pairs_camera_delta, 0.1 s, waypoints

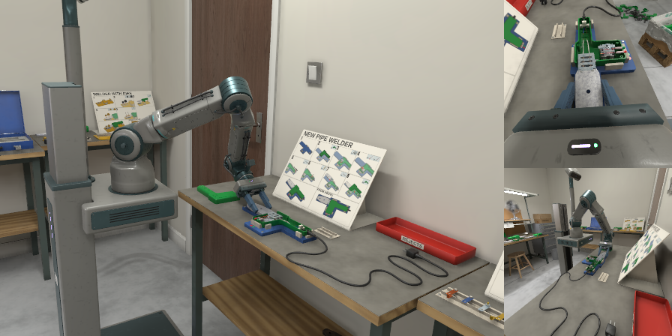R 36 143 1550, 45 74 -49, -82 12 -57, 50. Base. Camera 575, 4 -96 -26

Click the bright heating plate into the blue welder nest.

position x=+0 y=+0 z=+0 rotation rx=+0.0 ry=+0.0 rz=+0.1 grip=+14 | base forward=+0 left=+0 turn_left=-0.1
